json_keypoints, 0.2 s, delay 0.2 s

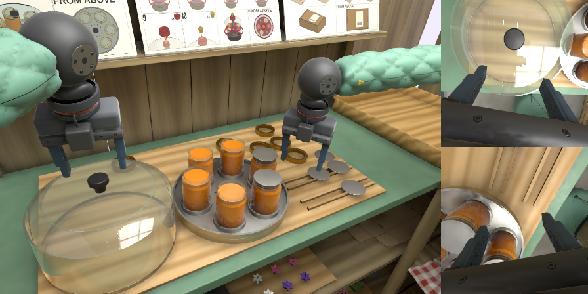R 637 -133 138, 0 0 -100, -82 -57 0, 79. L 655 329 252, 20 -4 -98, -18 -98 0, 80. Base. Camera 191 332 559, 74 -39 -54, -45 -89 3
{"right": {"points": [637.3, -133.0, 258.2, 677.7, -104.3, 138.3, 596.8, -160.7, 138.1]}, "left": {"points": [630.7, 333.3, 369.4, 646.3, 279.8, 252.0, 664.0, 377.8, 252.0]}, "base": [0.0, 0.0, 0.000]}

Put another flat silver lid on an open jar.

{"right": {"points": [668.6, -226.4, 207.8, 708.9, -198.5, 87.6, 627.9, -254.8, 87.9]}, "left": {"points": [631.4, 334.0, 368.6, 647.0, 280.6, 251.2, 664.6, 378.6, 251.1]}, "base": [0.0, 0.1, 0.000]}
